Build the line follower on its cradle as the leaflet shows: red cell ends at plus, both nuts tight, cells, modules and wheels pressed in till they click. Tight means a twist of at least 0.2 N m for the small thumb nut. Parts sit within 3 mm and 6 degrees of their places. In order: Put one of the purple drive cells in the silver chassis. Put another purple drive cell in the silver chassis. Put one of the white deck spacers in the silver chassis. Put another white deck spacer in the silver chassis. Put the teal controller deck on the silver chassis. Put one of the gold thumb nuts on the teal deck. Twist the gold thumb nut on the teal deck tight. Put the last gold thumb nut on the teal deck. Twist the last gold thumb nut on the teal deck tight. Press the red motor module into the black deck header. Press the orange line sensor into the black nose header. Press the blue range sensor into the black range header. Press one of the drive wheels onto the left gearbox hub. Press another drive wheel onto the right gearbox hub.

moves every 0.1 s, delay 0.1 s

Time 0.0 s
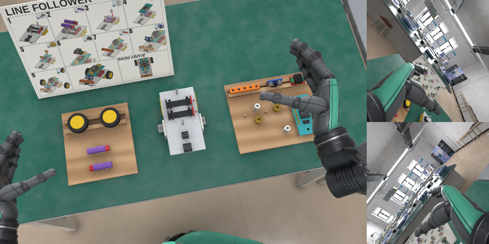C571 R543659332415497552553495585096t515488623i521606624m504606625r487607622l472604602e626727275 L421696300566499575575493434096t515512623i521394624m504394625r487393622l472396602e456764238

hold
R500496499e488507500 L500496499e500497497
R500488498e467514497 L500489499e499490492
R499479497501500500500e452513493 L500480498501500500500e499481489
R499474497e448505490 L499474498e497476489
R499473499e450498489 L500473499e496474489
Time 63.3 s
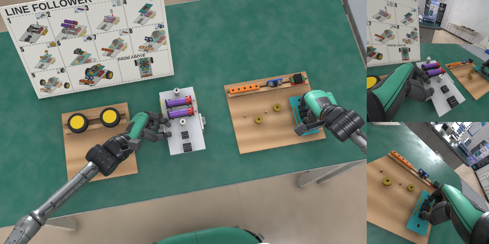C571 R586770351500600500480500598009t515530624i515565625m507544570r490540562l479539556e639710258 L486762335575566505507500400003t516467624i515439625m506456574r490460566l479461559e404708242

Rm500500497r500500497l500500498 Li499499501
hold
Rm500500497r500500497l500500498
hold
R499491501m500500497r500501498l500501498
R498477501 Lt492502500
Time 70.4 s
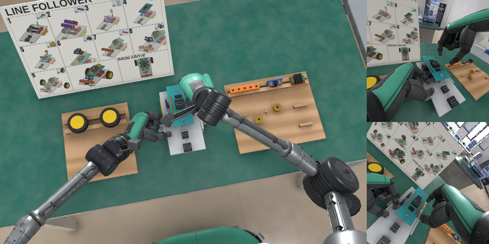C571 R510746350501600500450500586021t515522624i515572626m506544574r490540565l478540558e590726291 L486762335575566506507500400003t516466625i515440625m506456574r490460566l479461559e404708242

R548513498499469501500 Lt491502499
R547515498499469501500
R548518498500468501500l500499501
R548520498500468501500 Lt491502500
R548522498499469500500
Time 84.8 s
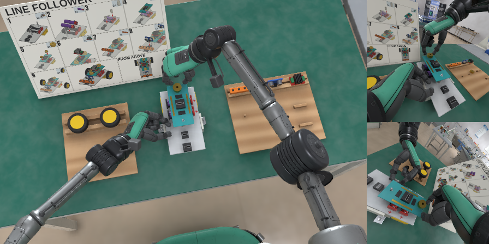C571 R491751366500600500401500487013t515526625i515565625m507544574r490540566l479539560e558704303 L486762335575566506507500400003t516466624i516439626m506456574r490460566l479461559e404708242

R495500491
R501500489 Li499499500
R503501486t504505499 Li500500501
R500500485t507506499 Lt491503500
R498500485t508508499
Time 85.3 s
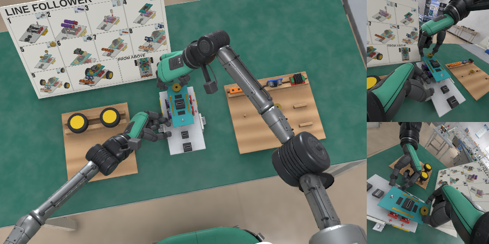C571 R491751361500600501401500487019t511521625i515567625m507544574r490540566l479539560e565710302 L486762335575566505507500400004t516467624i516440626m506456574r490460566l479461559e404708242

R501500487t507509499
R509500492t504509498
R513501496t500502500 Li500501499
R509500499t497498500 Li499501499
R503501500t497497501
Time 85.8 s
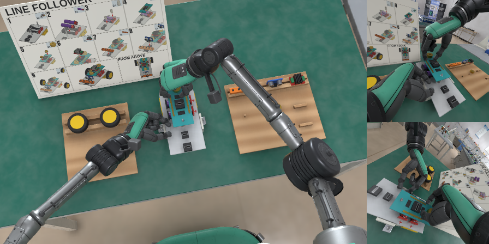C571 R494751357500600501401500487011t517529624i515567625m507544574r490540566l479539560e571714301 L486762335575566506507500400003t516467624i516440625m506456574r490460566l479461559e404708242

Li500499500
Rt499498500
R501500502
R507501505
R513501508
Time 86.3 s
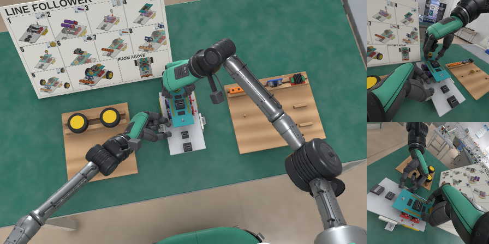C571 R494751357500600500401500487014t515526624i515567625m507544574r490540566l479539560e571714301 L486762335575566505507500400003t516467624i516440625m506456574r490460566l479461559e404708242

R510501511
R502501512 Lt491503500
R497501514
R498500517
R501501520
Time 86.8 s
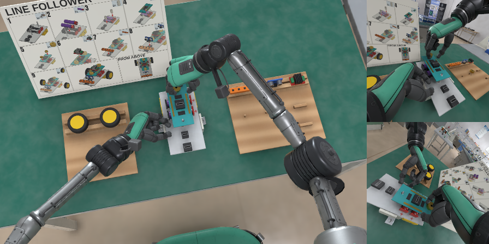C571 R496751361500600500401500486016t515526624i516570626m507544574r490540566l479539560e567710302 L486762334575566506507500400001t516464624i516440625m506456574r490460566l479461559e404708242

R502501518i499495499 L500508501t491506501
R496501512i499493499 L500508500
R488501506i500492499
R482500500
R483500495i500499500
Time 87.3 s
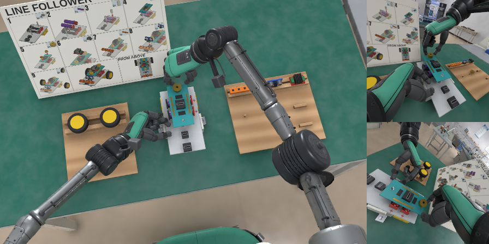C571 R493751367500600500401500487014t515526624i515566625m507544574r490540566l479539560e559704303 L486762335575566506507500400003t516466624i516440625m506456574r490460566l479461559e404708242

R491500492i500502500
R499501490i500502500 Lt490505500
R503501488t503504500 Li499500501
R502500486t506505500e519513498
R499500484t508506500e517511498
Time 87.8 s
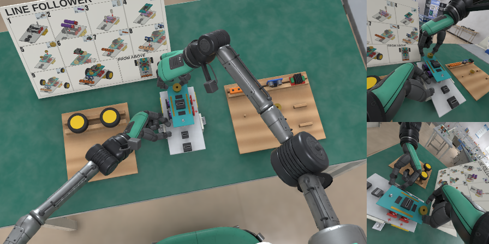C571 R491751363500600501401500487019t510521624i515567625m507544574r490540566l479539560e564709302 L486762335575566505507500400004t516467625i516440625m506456574r490460566l479461559e404708242

R498501485t508508500 L500508498i500499500
R505501489t506509499
R514501495t501505499 Lt491504500i500499500
R518500502t498499500
R517500507t497497500
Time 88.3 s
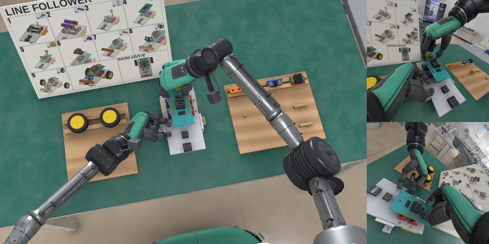C571 R494751357500600501401500487011t518530624i515567625m507544574r490540566l479539560e572714301 L486762335575566506507500400004t516467624i516440626m506456574r490460566l479461559e404708242

R509501511 Lt491504500
R500501512
R496500513
R498500517
R501501519 Li499499499
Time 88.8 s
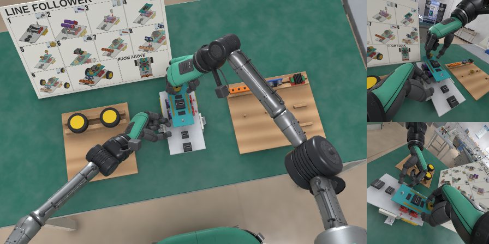C571 R496751362500600500401500486016t516527624i516572626m507544574r490540566l479539560e568710302 L486762335575566506507501400003t516466624i516439626m506456574r490460566l479461559e404708242

R502501517i499494499
R496501512i500492499 L500509499i499499500
R488501506i500492499 L500508499
R482500500i500495499
R483500495i501500500
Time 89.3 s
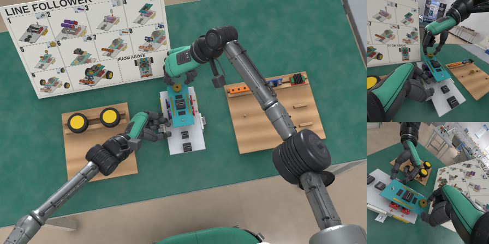C571 R492751367500600500401500487013t515526624i515565625m507544574r490540566l479539560e559704303 L486762335575566506507500400004t516467624i516440625m506456574r490460566l479461559e404708242

R491500492i500502500
R499500490t500501500 Lt490503500
R502500488
R501500486t506505500 Li499498501
R499501485t507506500
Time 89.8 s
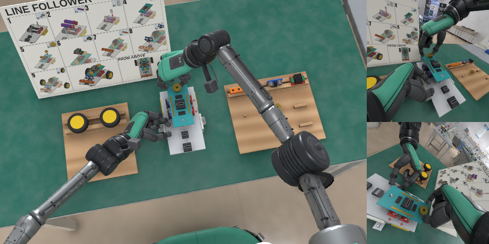C571 R491751363500600501401500487019t510522624i515567625m507544574r490540566l479539560e564709302 L486762335575566505507500400004t516467624i516440625m506456574r490460566l479461559e404708242

R499501486t507508500 L500507499
R505501489t505509499
R513500495t502505499 L500508499t491502500
R518500502t499499500
R517500507t497497500
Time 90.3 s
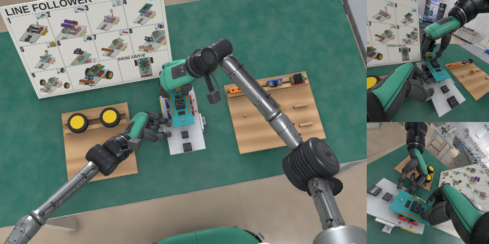C571 R495751358500600501401500487011t518529624i515567625m507544574r490540566l479539560e571714301 L486762335575566506507500400004t516467624i515440626m506456574r490460566l479461559e404708242

R509501510
R501501512
R497501514
R498500517
R501501519
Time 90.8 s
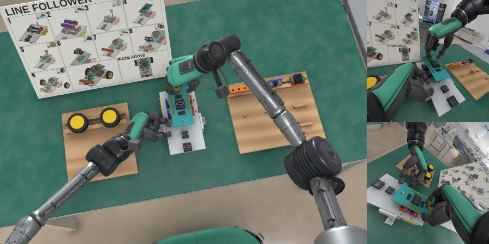C571 R496751362500600500401500486016t515527624i516572626m507544574r490540566l479539560e567710302 L486761335575566506507501400003t515466624i515439626m506456574r490460566l479461559e404708242

R502502517i499494500
R496502513i499492499
R488500507i500491499 Lt491503501
R482500500i501494499
R483500495i501500500
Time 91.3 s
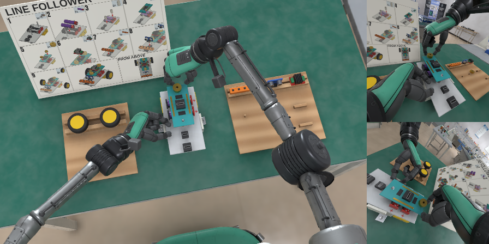C571 R493751367500600500401500487013t515526624i515565625m507544574r490540566l479539560e559704303 L486761335575566506507500400003t516466625i515439626m506456574r490460566l479461559e404708242

R491500493i500502500 Lt492504500
R499500491 Li500500499
R502501488t503504500
R501500485e519513498 L501507499t492504499
R499500484t507506500
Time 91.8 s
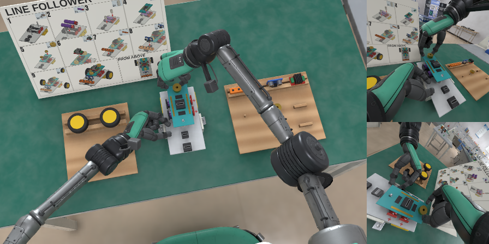C571 R491751363500600501401500487018t510522625i515567625m507544574r490540566l479539560e564709302 L486762335575566505507500400004t516467625i516439625m506456574r490460566l479461559e404708242

R499500485t508508499 Li500500501
R505501489t506508499 L500507499
R513501495t502504499
R512501498t498499500 Lt492502500
Rt497497500 L500508499
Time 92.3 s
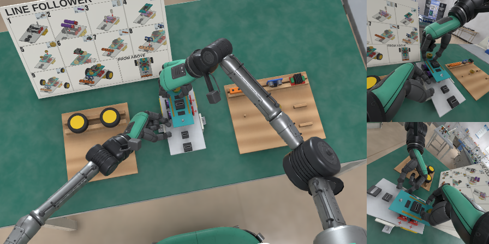C571 R494751357500600501401500487011t518529624i515567625m507544574r490540566l479539560e571714301 L486762335575566506507500400004t516468624i516440626m506456574r490460566l479461559e404708242

hold
hold
hold
R506500505
R510500508 Lt491501500
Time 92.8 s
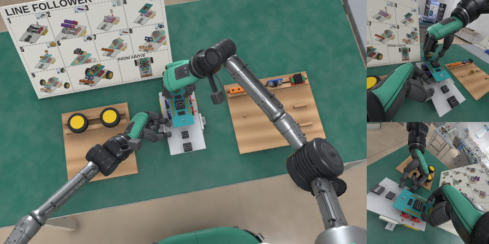C571 R494751357500600500401500487014t515526624i515567625m507544574r490540566l479539560e571714301 L486762335575566506507500400004t516467624i516440626m506456574r490460566l479461559e404708242

R508500511 Lt492501500i499499499
R500500511
R496500513
R497500517i499501500
R501501519
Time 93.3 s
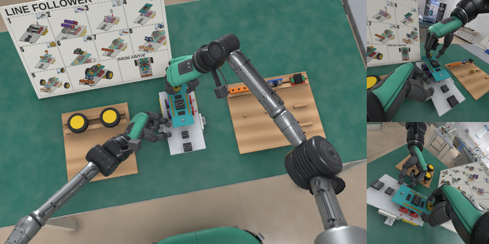C571 R495751362500600500401500486016t515526624i516571626m507544574r490540566l479539560e567710302 L486762335575566506507500400002t516465624i516439625m506456574r490460566l479461559e404708242

R502501517 Li499500501
R496501512i499494499
R488501506i500493499 Lt491502500
R482500500
R482500495i500499500
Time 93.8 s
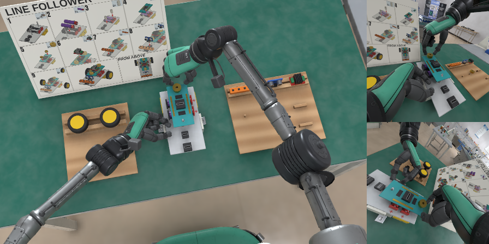C571 R493751367500600500401500487014t515526624i515566625m507544574r490540566l479539560e559704303 L486762335575566506507500400003t516467624i516441625m506456574r490460566l479461559e404708242

R490500492i500501500 Lt491502500i499498500
R498500490
R502501488t503506500 Li499497500
R501501485t505507500 Li499497501
R499501484t507508500
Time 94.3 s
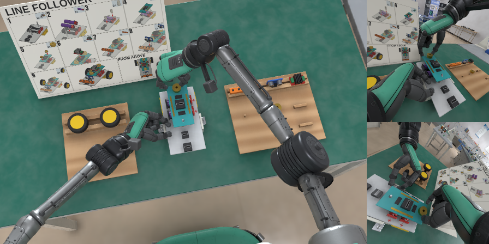C571 R490751362500600501401500487020t510520625i515567625m507544574r490540566l479539560e564709302 L486762335575566505507500400004t516467625i516440625m506456574r490460566l479461559e404708242

R498500486t508510499
R505500490t506511498
R513500495t501506499
R519501502t498499500
R517501507t497496501
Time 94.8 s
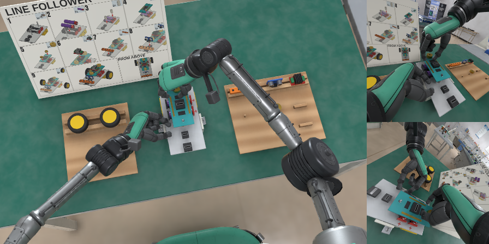C571 R493751357500600501401500487010t518530624i515567625m507544574r490540566l479539560e571714301 L486762335575566506507500400004t516467625i515439626m506456574r490460566l479461559e404708242

R509501511
R501500512
R496500513
R498500517 Li499499500
R501501519i499499500
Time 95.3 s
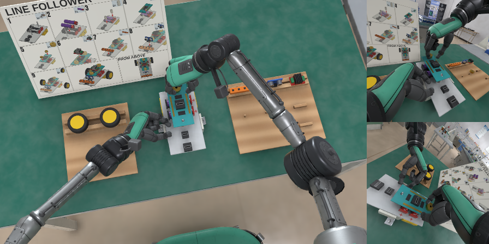C571 R495751362500600500401500486015t515527625i515571626m507544574r490540566l479539560e567710302 L487761335575566506507501400003t516466624i515438626m506456574r490460566l479461559e404708242

R501501517 Lt492503500
R495501512i500494500
R488501507i500493499 Li499500500
R482500500 L499508499
R483501495i500499500 Lt492503500
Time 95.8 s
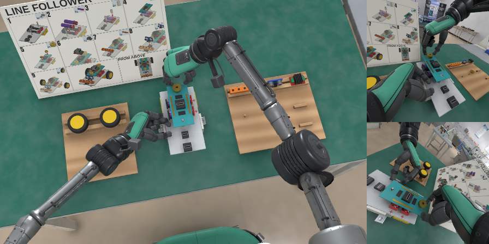C571 R492751367500600500401500487013t515526625i515566625m507544574r490540566l479539560e558704303 L487762335575566506507500400004t516467624i515439626m506456574r490460566l479461559e404708242

R491500492i500501500
R498500490
R502500488t503505499i500501500
R501500485e520513498
R499501484t507507499
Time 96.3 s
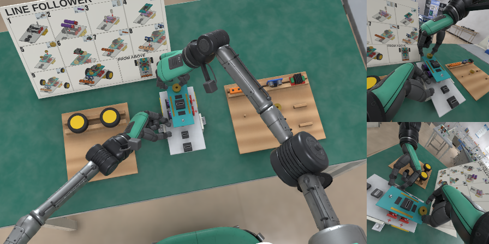C571 R490751362500600501401500487019t510521625i515567625m507544574r490540566l479539560e564709302 L486762335575566505507500400004t516467625i516440625m506456574r490460566l479461559e404708242

R498500485t507509499 Li499499500
R504501489t506510498
R513501495t502506499
R519501502t499499500
R517500508t497496501 Lt491502500
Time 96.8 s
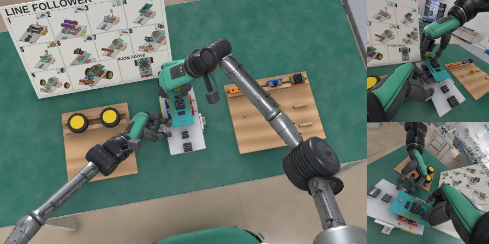C571 R494751357500600501401500487010t518530624i515567625m507544574r490540566l479539560e571713301 L486762335575566506507500400004t516467625i515440625m506456574r490460566l479461559e404708242

R509501510
R500501511
R496500513
R498500517
R501501519
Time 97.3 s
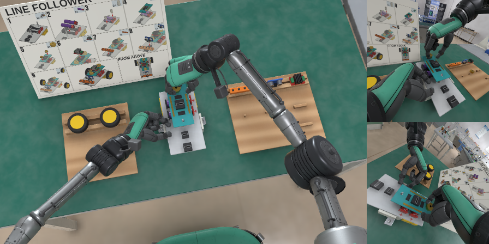C571 R495751362500600500401500486016t515526624i516571626m507544574r490540566l479539560e567710302 L486762335575566506507500400003t516466624i515439626m506456574r490460566l479461559e404708242

R502501517i499496499 Lt492503500
R496501512i500494499 Lt492503500
R488501506i500493499
R482500499
R482500495i500499500 Lt492503500
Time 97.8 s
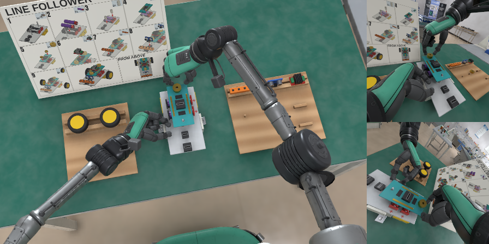C571 R492751366500600500401500487013t515526624i515566625m507544574r490540566l479539560e559704303 L486762335575566506507500400003t516466625i516440625m506456574r490460566l479461559e404708242

R490500493i500501500
R498500490
R502500488t502505499i500501500
R502501485t505506499
R499500484t507508499
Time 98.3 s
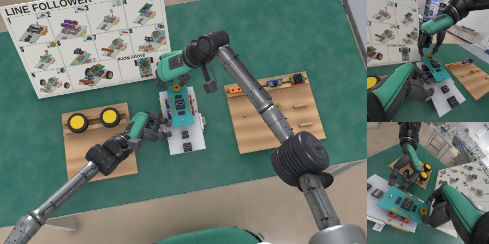C571 R490751363500600501401500487019t510521625i515567625m507544574r490540566l479539560e564709302 L486762335575566505507500400004t516467625i516440625m506456574r490460566l479461559e404708242

R498500485t507509499 Lt491502499
R504500490t505510499 Li499498500
R512501495
R512501498t499499500
Rt498496500
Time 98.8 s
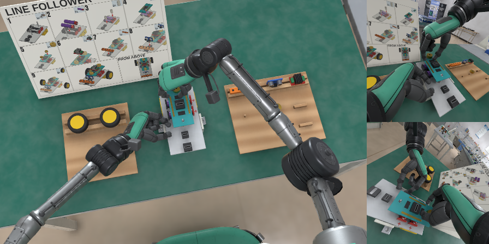C571 R493751357500600501401500487010t518530624i515567625m507544574r490540566l479539560e571714301 L486762335575566506507500400004t516467624i516440625m506456574r490460566l479461559e404708242

R500500500t498496501
hold
hold
R500501501505497502500t499496500i500505500 Lt491501500
R500501502512494504500
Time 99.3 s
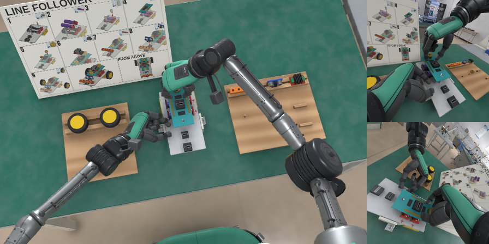C571 R493751357500600501401500487014t516526625i515567625m507544574r490540566l479539560e571714300 L486762335575566506507500400004t516467624i516440625m506456574r490460566l479461559e404708242

R501502503520490506500i500503500e523512494 Li499498501
R501502503524488508500
R502503503527486509500
R501503504528486510500 Lt491501500
R501503504528486509500
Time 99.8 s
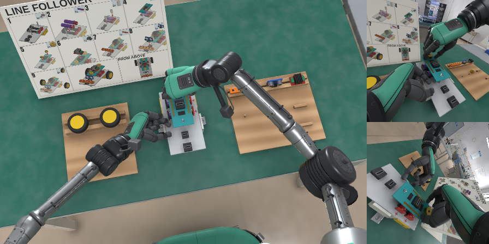C571 R493751359481589541407496464020t515522625i515571625m507544574r490540566l479539560e584722296 L486762335575566506507500400004t516467624i516440625m506456574r490460566l479461559e404708242

R501503504525487508500
R501503503519490506500
R501503503512494505500
R500502502506497503500
R500501502503498501500
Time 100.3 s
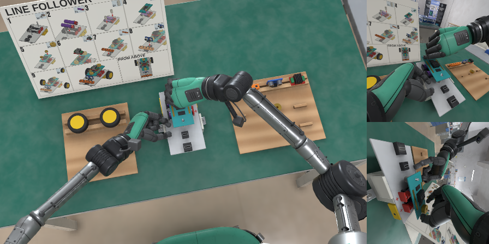C571 R493751361465572561413500450020t515522625i515571625m507544574r490540566l479539560e590727290 L486762335575566506507500400003t516466625i515440626m506456574r490460566l479461559e404708242

hold
hold
hold
R500502502t500506500i500496500
R499503503500499500500
R499503502t500506500i500496500
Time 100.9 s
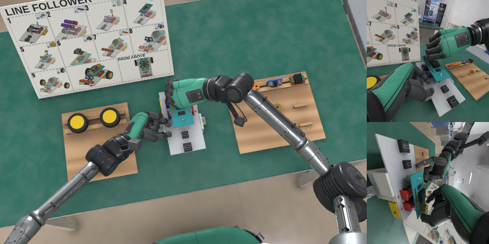C571 R493752362464570561414501449014t515526625i515568625m507544574r490540566l479539560e590728290 L486762335575566506507500400003t516466625i515440626m506456574r490460566l479461559e404708242

Rt500505500i500496500
Rt500500499i500496500
Rt500499499i500495500 Lt491502499
R499501501t500499500i500495500
Ri500497500 Lt491502500
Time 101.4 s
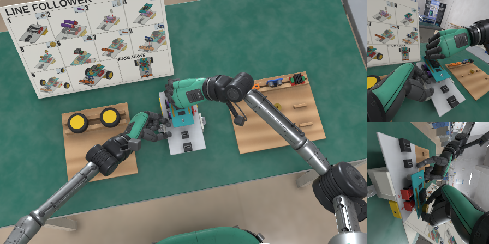C571 R493752362464570561414500449012t515526624i515563626m507544574r490540566l479539560e589728290 L486762335575566506507500400004t516467624i516440625m506456574r490460566l479461559e404708242

R499501501499506500500t502515497i502488496m500500499r500500498l500501499
R499501501500511500500t504529490i505475489m500500497r500500497l500500497 Li499497500
R499501501500514500500t505538482i507466481r500500497
R499500501500515500500i507467482m500500497r500500497l501500497
R498500500500515500500t505538482i507465481m500500497r500500497
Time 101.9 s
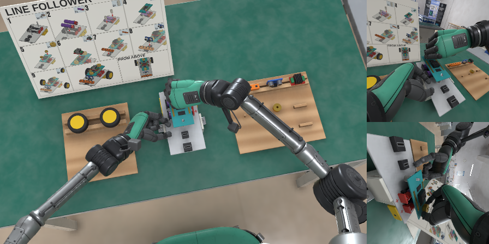C571 R493752362477571567406500467007t515530624i516561625m507544571r490540562l479539556e590729289 L486762335575566505507500400004t516466625i515439625m506456574r490460566l479461559e404708242

R498500500500515500500m500500497r500500497l501501498
R498500500500515500500m500500497r500500497l500500498
R498500500500515499500
R498500500500515499500m500500497r500501497l500500498 Li500499501
R498500501500515500500 Lt491503500
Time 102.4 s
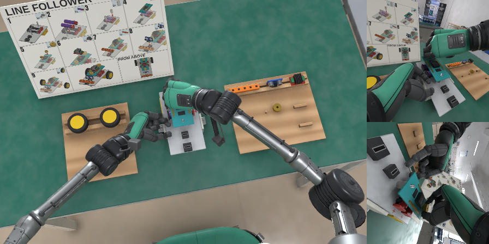C571 R492752362493571570401500490008t515530624i516561625m507544567r490540559l479539553e587733286 L486762335575566505507500400004t516466625i515439625m506456574r490460566l479461559e404708242

R498500501500515500500m500500497l500501498
R498500500500514500500 Lt491503499i499499500
R498500500501509499500m500501498r499501499l500501499
hold
R500500500500501500500
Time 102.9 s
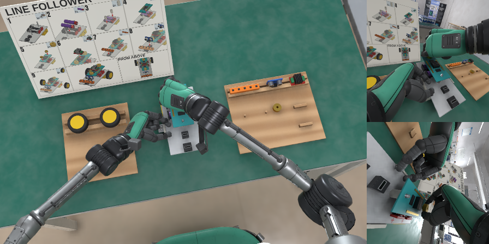C571 R492752362506570571400500508008t515529624i516561625m507545563r490541557l478541551e582736284 L486762335575566506507500400004t516468624i516440625m506456574r490460566l479461559e404708242

Rr500502499l500501499
Lt491501500
R499500501500503499500
R499500501500508499500
R498500501500512499500 Lt491501500
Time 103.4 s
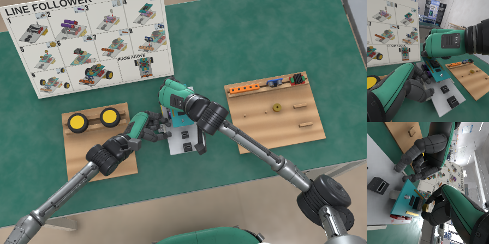C571 R492752362509571570401500513008t515530624i516561625m507545563r490543556l478542551e581736284 L486762335575566506507500400004t516467624i515440625m506456574r490460566l479461559e404708242

R498500501500514500500 Lt491501500
R498500501500514500500e486502499
R498500501500514500500e489497504
R498500501500514499500
R498500501500514499500e485497503
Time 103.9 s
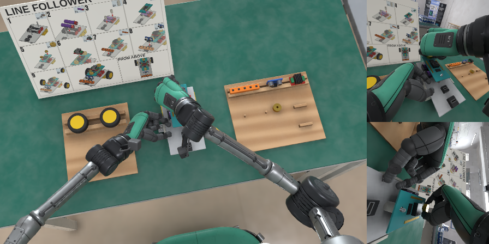C571 R492752362527571565408500539008t514529624i516561625m507545563r490543556l478542551e574737284 L486762335575566506507500400004t516467625i515439625m506456574r490460566l479461559e404708242

R498500501500514499500
R498500501500514499500
R499500501500512500500
hold
hold
